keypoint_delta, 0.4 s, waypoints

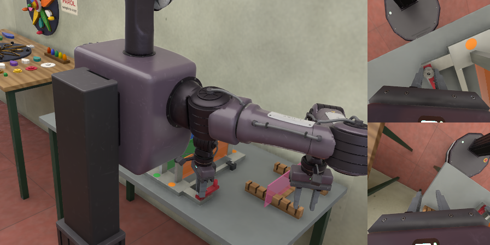R 394 708 948, 0 100 0, -99 0 13, 36. L 108 845 1185, 0 100 0, -30 0 95, 26. Base. Camera 891, 2 44 90, 100 -6 0

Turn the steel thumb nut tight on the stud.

R500500500 L500502499523499475477499528 B500500500
